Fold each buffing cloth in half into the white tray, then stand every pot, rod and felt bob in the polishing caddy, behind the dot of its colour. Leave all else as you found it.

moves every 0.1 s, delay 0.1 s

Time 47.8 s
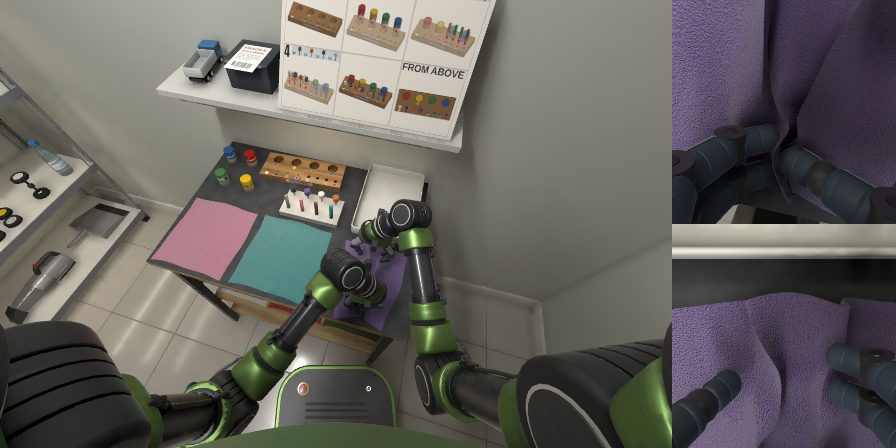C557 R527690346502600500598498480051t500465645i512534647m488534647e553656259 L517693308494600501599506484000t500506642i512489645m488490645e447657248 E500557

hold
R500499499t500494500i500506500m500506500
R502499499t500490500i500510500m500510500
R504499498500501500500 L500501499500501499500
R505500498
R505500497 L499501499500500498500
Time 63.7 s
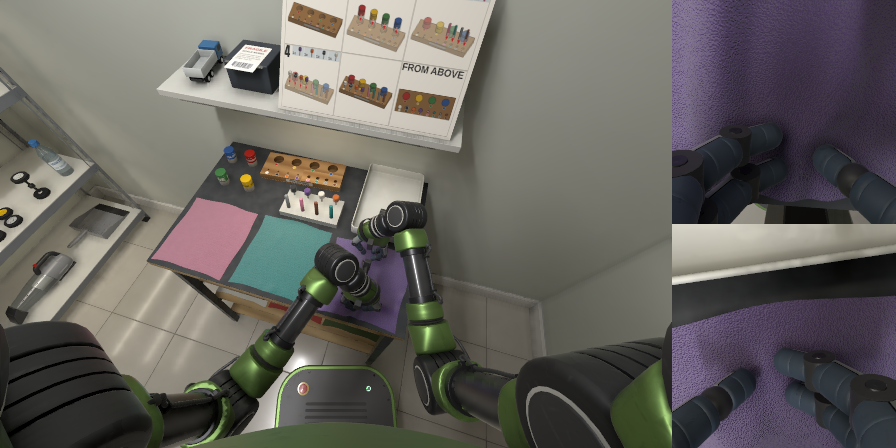C557 R527692348506600498594494467013t500474645i512502647m488507647e553656260 L514693309495600502594505467016t500527645i512490647m488496648e447657249 E500557

Rm500495500 L499506499501500503500t500492498i500507497m500505496
Rt500502500i500498499m500499499 Li500505498m500504498
R502506499498500498500t500506499i500496498m500497498
Rt500508498i500494497m500496497
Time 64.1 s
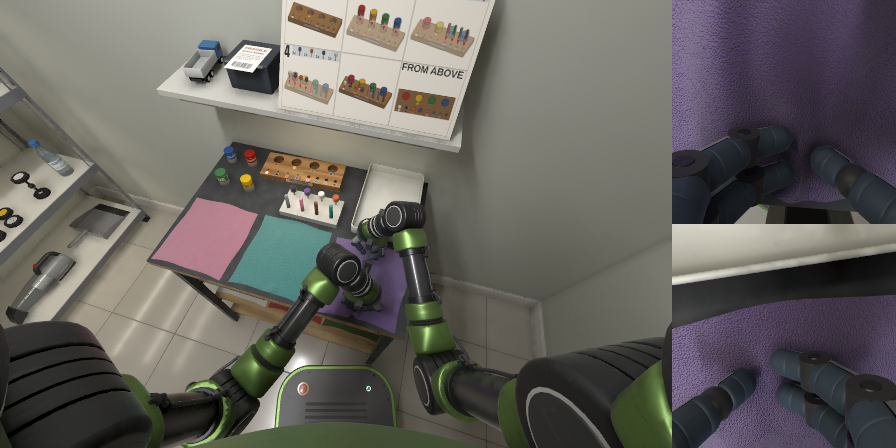C557 R527692348506600499594493467009t500475645i512500646m488502646e553656261 L514693309494600503594507467009t500524644i512497644m488501644e447657249 E500557

Ri500496498
Rm500498499 L497505500
Rt500497502i500504503m500502503
Rt500499501i500503502m500504502
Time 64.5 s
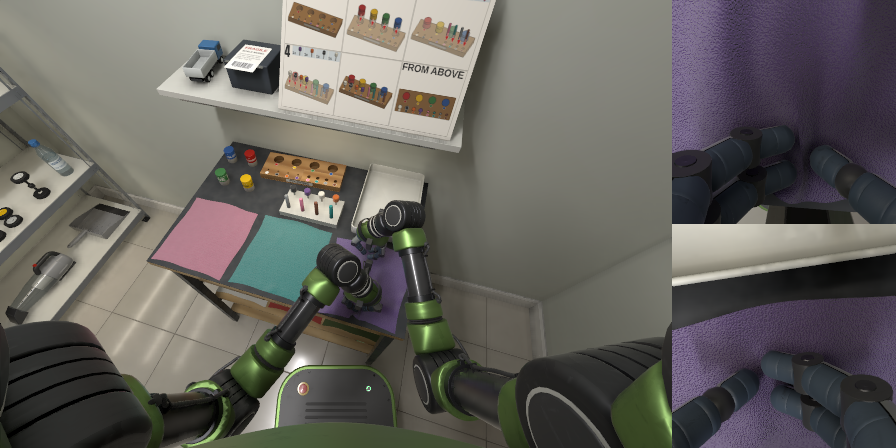C557 R527693348507600498594493467004t500476644i512496644m488498644e553656261 L514693308494600503594507467008t500524644i512497644m488501644e447657249 E500557

Rt500503500i500500501m500501500
Rt500508501i500510501m500508501
Rt500501501i500521500m500519500 Lt500497500i500495501m500495501
R502503498500500499500t500492501i500527501m500525501 L497503500500500501500t500502501i500483503m500481503
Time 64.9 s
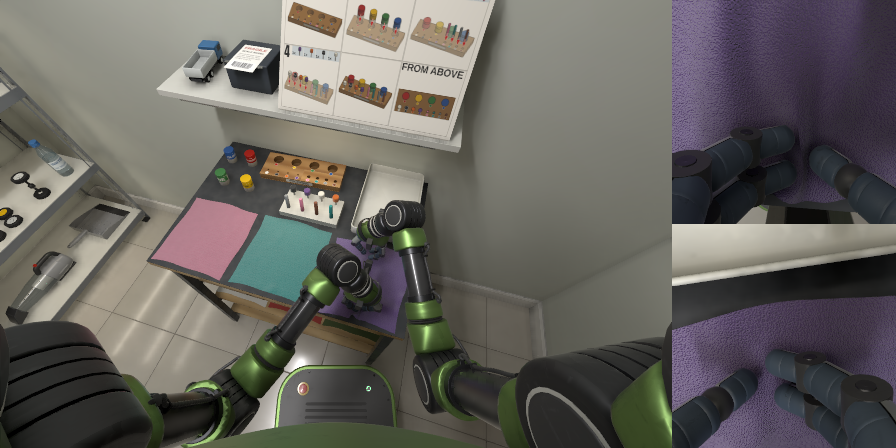C557 R527693348507600498594493467008t500476645i512499646m488502646e553656261 L514693309494600503594507467008t500524644i512497644m488501644e447657249 E500557

R503502498500500500500t500490501i500521501m500522501 L497501500499500500500t500507501i500475502m500473502
R502500498500500502500t500489501i500516501m500515501 L497499500499500499500t500508502i500477501
R501497499500500502500t500490501i500509500m500508500 L498497500499499498500t500508502m500483500
R500495499501500503500t500490501 L499495499499500497500t500508502
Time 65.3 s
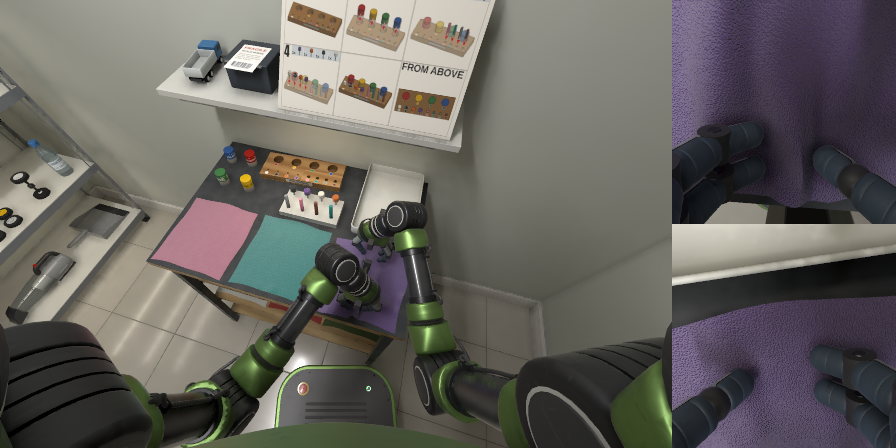C557 R527692347505600498594495467040t500471645i512528647m488529647e553656260 L513692308495600502594505467036t500528645i512473647m488476646e447657249 E500557

R500494499t500495500 L499494499t500506501
R500495498501500502500t500501500 L499495499500500498500t500501500
R500496499t500504500 Lt500498499
L500498499
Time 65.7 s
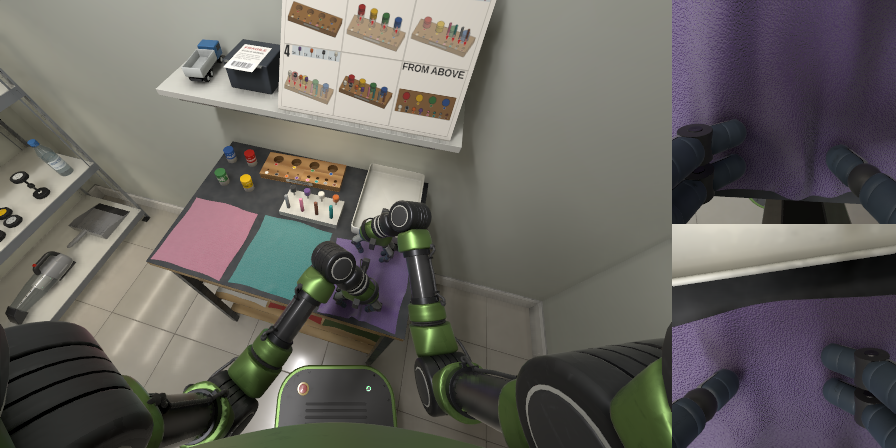C557 R528691347503600499594497467049t500465646i512531647m488531647e553656259 L513691308498600501594502467048t500534646i512469647m488469647e446657248 E500557

hold
hold
hold
R500501499 L501501499
R500502499 L501502499
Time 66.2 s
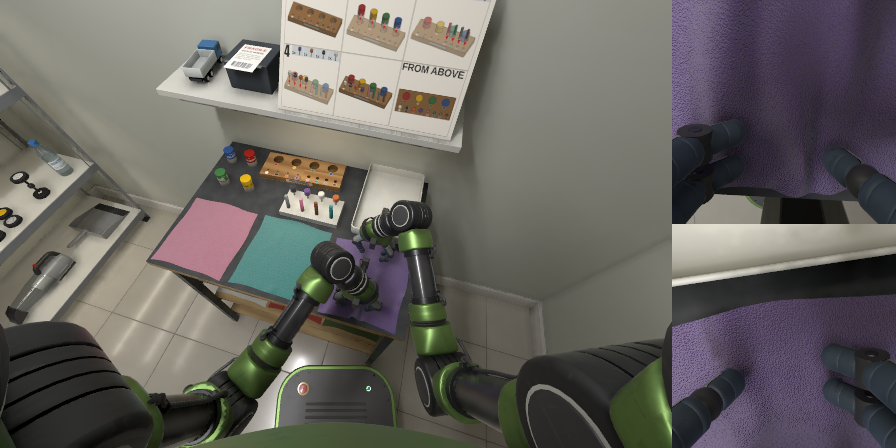C557 R528690347502600499594498467046t500467646i512531647m488531647e553656259 L513691308498600501594502467046t500532645i512469647m488469647e446657248 E500557

R500504499 L502504499500499500500
R499505499 L502505499
R499506499500499501500 L501506498
R499506499 L500506498
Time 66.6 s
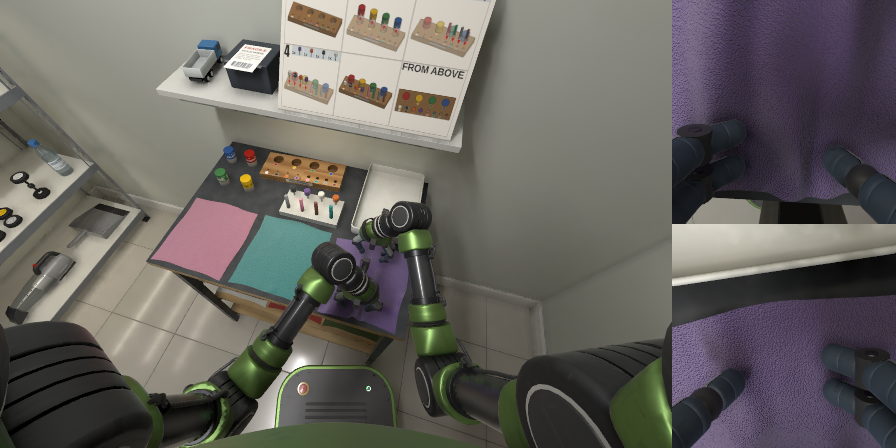C557 R527692347502600499594498467046t500467646i512531647m488531647e553656259 L514692308498600501595502468046t500532645i512469647m488469647e446657248 E500557

R500505499 L500506499
R500504499 L500505499
hold
R501504499500500499500 Lt500501501
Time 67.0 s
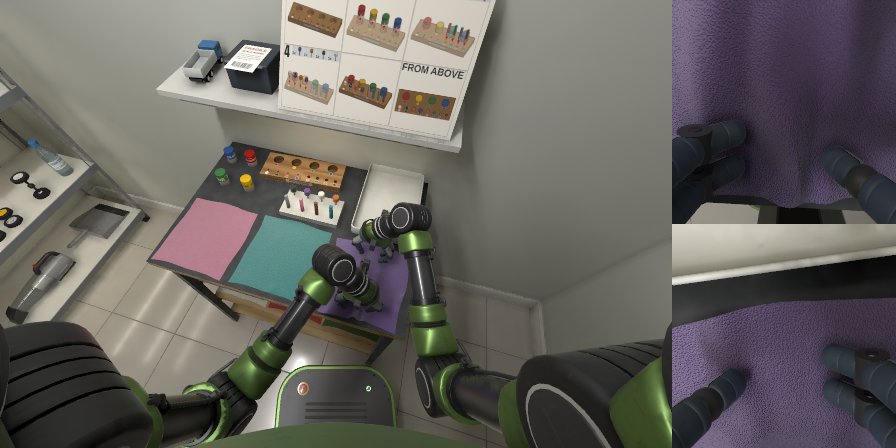C557 R527693348501600500595499468046t500468646i512531647m488531647e553656259 L514693308499600501595502468045t500531645i512469647m488469646e446657248 E500557

Rt500499500
hold
Li500501500
Lt500502501
Lt500502501
Lt500502502
R500504499500500500500t500504499i500497499m500497499 Lt500497500i500503500m500503500
Rt500513497i500490498m500490498 L499504499500500501500t500486497i500511498m500511498
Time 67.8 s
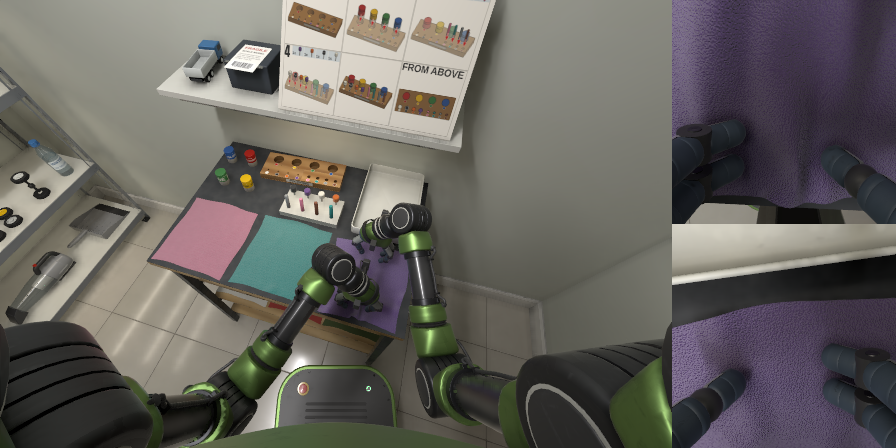C557 R527693348501600500595499468046t500468645i512531647m488531646e553656259 L515693308499600501595501468045t500531645i512469646m488469646e446657248 E500557

Rt500521494i500483496m500483496 Lt500477492i500519495m500519495
Rt500520493i500481495m500481495 L498504500t500477492i500517495m500518495
Rt500516494i500481495m500484496 Lt500483494i500513496m500516496
Rt500505500i500489499m500493500 Lt500496501i500505500m500508500
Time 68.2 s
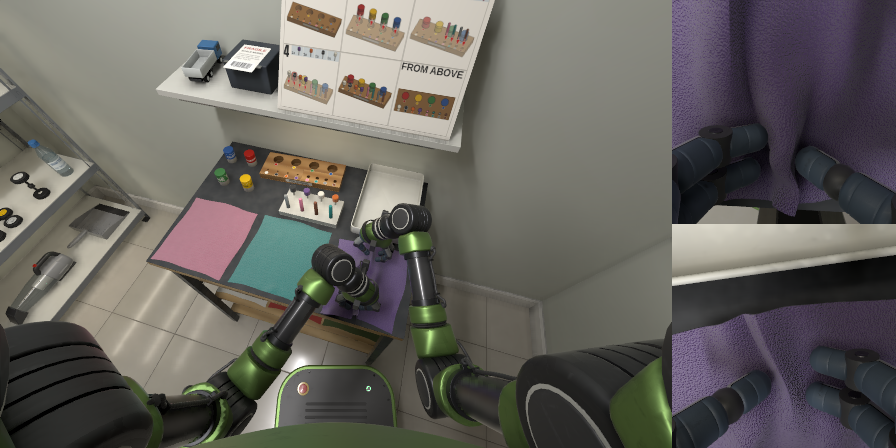C557 R527694348501600500595499468009t500489639i512517643m488514642e553656258 L514694308498600501595502468007t500510638i512486642m488484643e446657248 E500557

R500500498500500500500t500498503i500497501m500499502 Lt500501503i500501502m500503501
Rt500495505i500502503m500502503 L500501498t500508505i500496503m500497503
R501500498499500499500t500495503m500503502 L500502498500500501500t500511505i500493503m500494503
R500501499t500494503i500505503m500506503 Lt500511505i500492503m500493503
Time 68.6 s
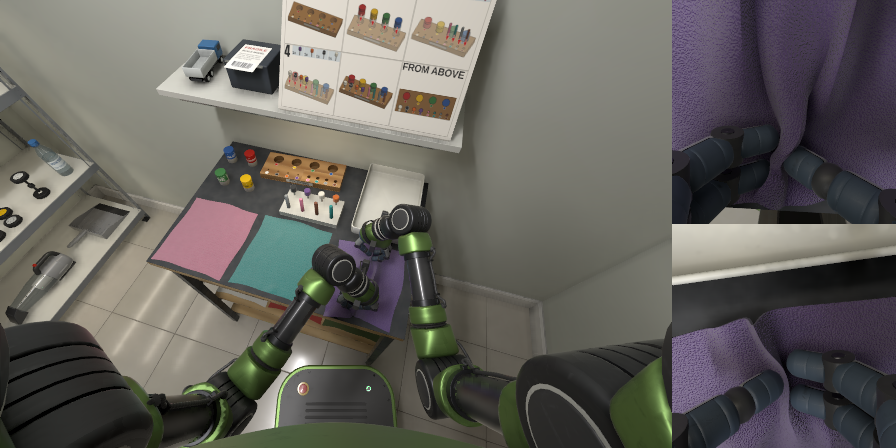C557 R527694347501600500595499468004t500489642i512510643m488510643e553656258 L514694308498600501595502468007t500511642i512488644m488487644e446657248 E500557

R500502499499500498500t500492504i500507504m500508504 L500503499500500502500t500505503i500496502m500496502
Rt500491504i500508504m500509504 Lt500501501i500500501m500499501
Rt500497502i500503502m500503502 L500504499501500502500t500494498i500507499m500506499
R500504499499500498500t500508497i500494498m500494498 Lt500486493i500514495m500513495
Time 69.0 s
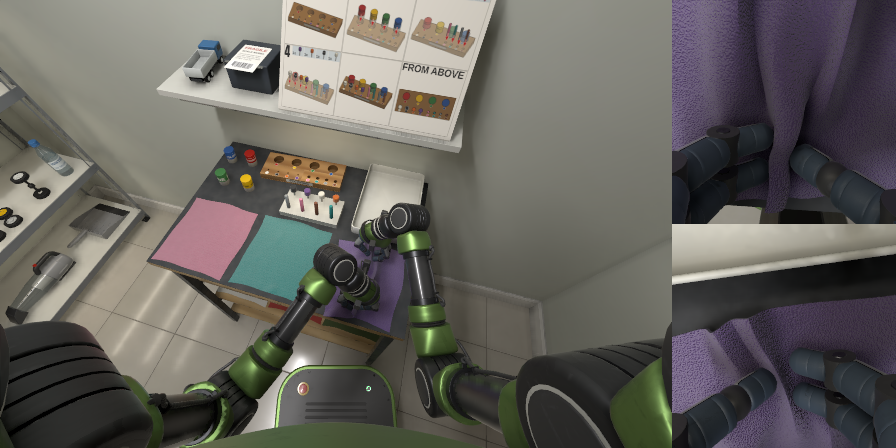C557 R527693348503600500595497468010t500486644i512513645m488513645e553656259 L514693308497600501595503468010t500512643i512485645m488485645e447657249 E500557

Rt500516493i500487495m500487495 L500504499501500502500t500481491i500517494m500516494
R500504499499500498500t500521490i500483493m500483493 L501503499500500502500i500516494m500515494
Ri500484494m500485494
R499502500500500499500 L500502498500500501500t500489495i500514494
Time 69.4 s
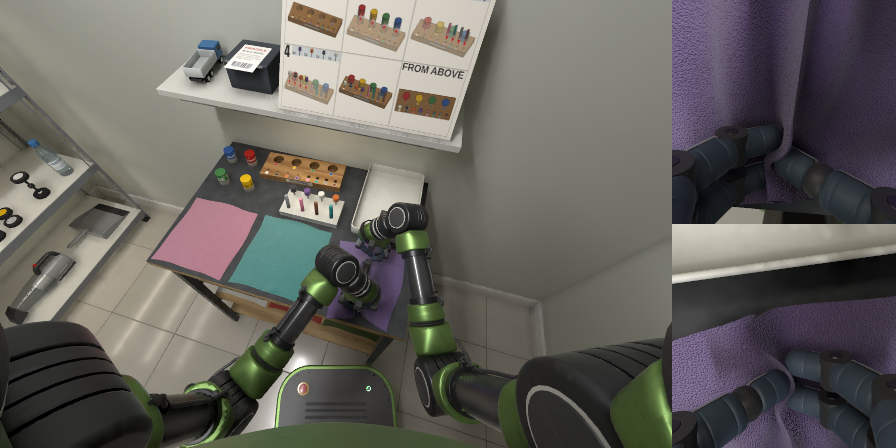C557 R528694348505600499595495468000t500495640i512508643m488507643e553656259 L514694308494600502594506468000t500503639i512490644m488491643e447657249 E500557

R499501500499500499500t500513493 L500502498500500501500m500512495
Rt500514493m500487495
Ri500486494 Li500515494m500513495
Rm500487494
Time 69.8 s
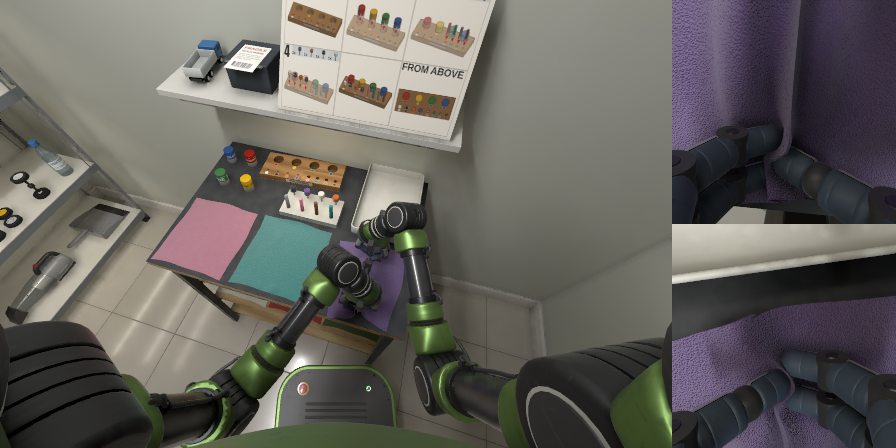C557 R527694348506600498595493468000t500495641i512508644m488507644e553656260 L514694308493600503594507468000t500503639i512490644m488491643e447657249 E500557

Ri500485494m500486494 Lt500489494
Lt500488494m500513494
Rt500515492
hold
Li500516493
Ri500485493 Lm500514494
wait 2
R500500499 L499501499
R500498499 L499499499
R499494500501500501500m500486493 L499495499
R499489500 L499490498t500487493
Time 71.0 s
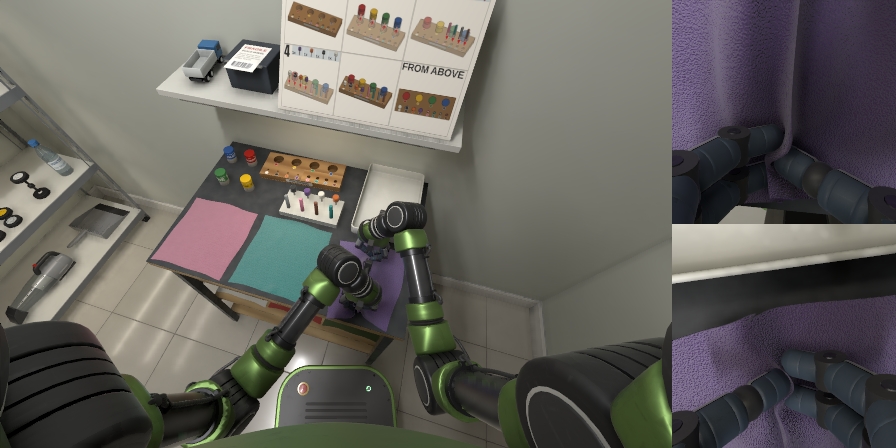C557 R527693347506600498595494468000t500495641i512507644m488506644e553656260 L514693308493600502594507468000t500503640i512491644m488492644e447657249 E500557

R499485500501500502500 L499486498500499501500
R499483500501499502500 L499484499
R499483500501499502500 L499483499
R499483500501499502500 L499483499
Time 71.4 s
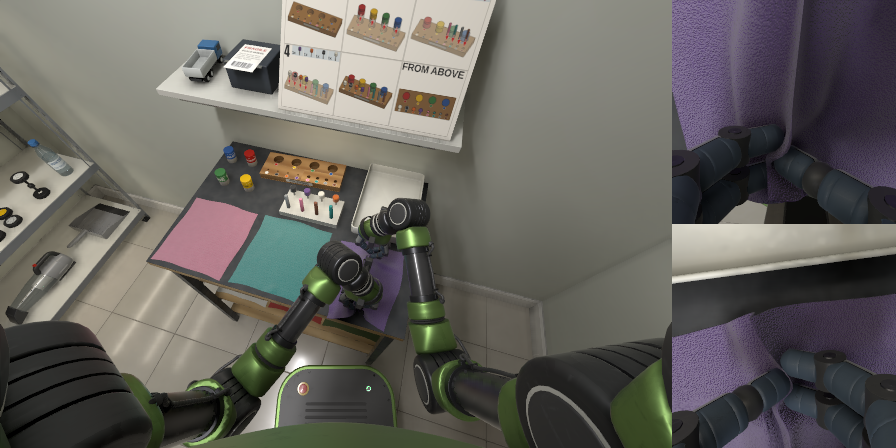C557 R527688347504600499595496469000t500495641i512507644m488506644e553656260 L514688308492600502595508469000t500503640i512491644m488492644e448657250 E500557

R499483500 L499483499500499500500
R499483500501499502500 L499483499
R499484500 L499484499
R499486500501499502500 L499486499500499501500
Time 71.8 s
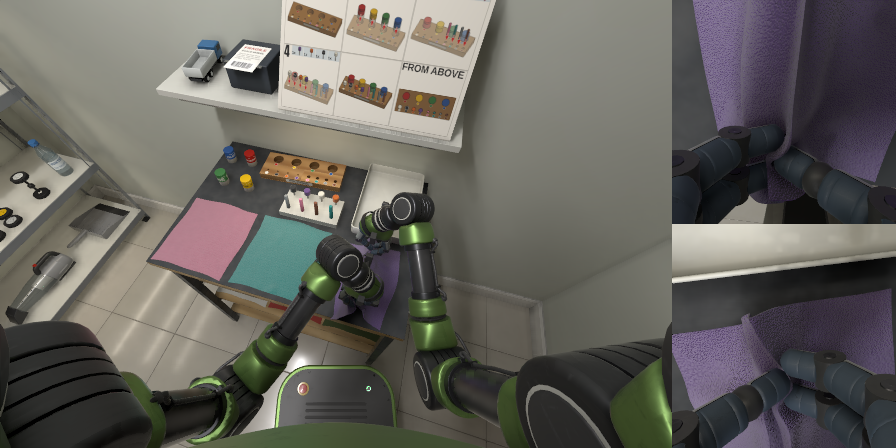C557 R527683347502600500595498470000t500495641i512507644m488506644e553656261 L514683308492600502595508470000t500503640i512491644m488492644e449657251 E500557

R499488500 L499489499
R499492500500500501500 L500492499
L500495499
hold
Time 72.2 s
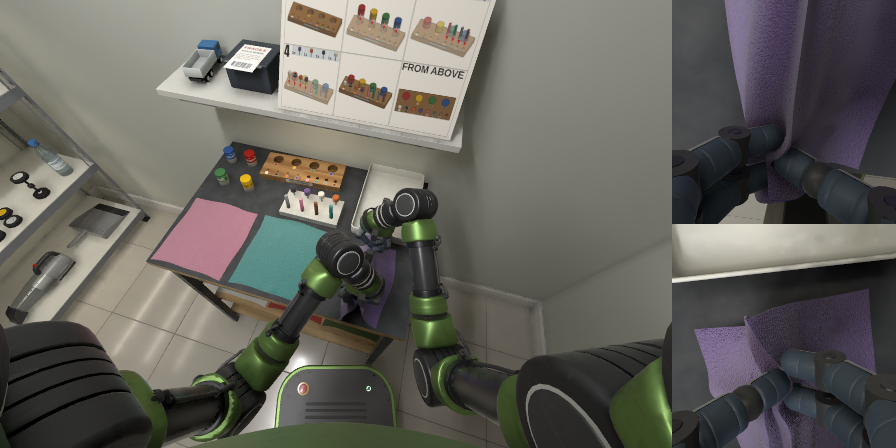C557 R526679348500600500595500470000t500495641i512507644m488506644e553655263 L513679308491600502595509470000t500503640i512491644m488492644e450657252 E500557

R500499499
hold
hold
R500498499501500501500 L500498499
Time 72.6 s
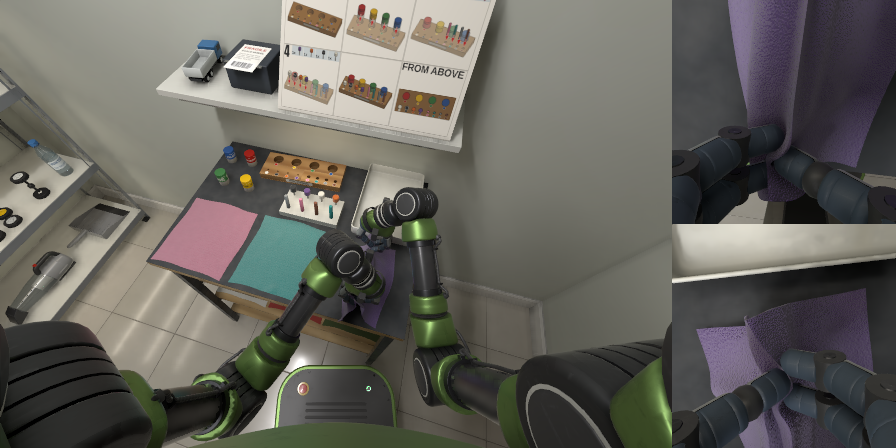C557 R526679348500600500595500470000t500495641i512507644m488506644e553655263 L513679308491600502595509470000t500503640i512491644m488492644e450657252 E500557

R499496500501500502500 L499496499
R499492500503500504500 L499493499
R499489500504500506500 L498490500
R499485500505501508500 L498485500
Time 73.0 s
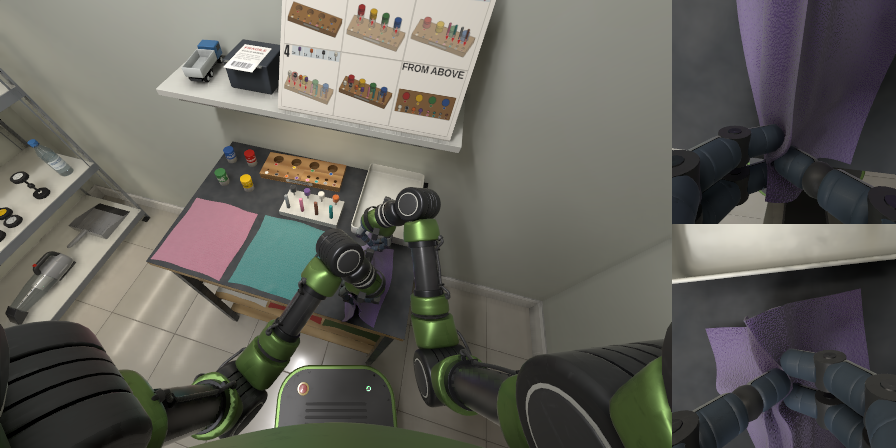C557 R526677348496600503595505470000t500495641i512507644m488506644e553656262 L513677308491600502595509470000t500503640i512491644m488492644e451657253 E500557

R499483500506501510500 L498482500
R498481500507501511500 L498481501501499500500
R498481501507500512500 L497480501
R498480501507500512500 L497480501
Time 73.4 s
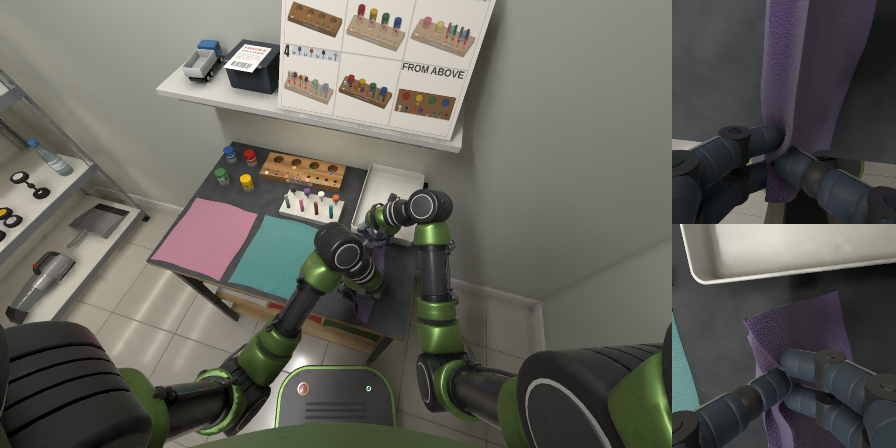C557 R525671348484598510594519470000t500495641i512507644m488506644e554656259 L513671309492600503595509471000t500503640i512491644m488492644e452656255 E500557

R498480501507500511500 L497480501
R498480501507501511500 L497480501
R498481500507501511500 L497480500
R497481500507501512500 L498480500
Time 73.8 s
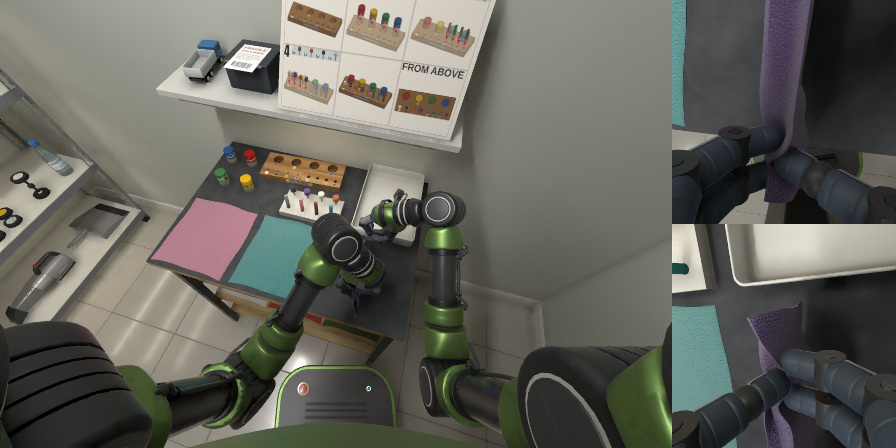C557 R524664349471594518590533472000t500495641i512507644m488506644e555656257 L512664310492600503595509471000t500503640i512491644m488492644e454656258 E500557

R498481500507500511500 L498481500500499500500
R498482501506500510500 L498483500
R498485501505500508500i500485493 L499486500500499499500
R498489500504501506500
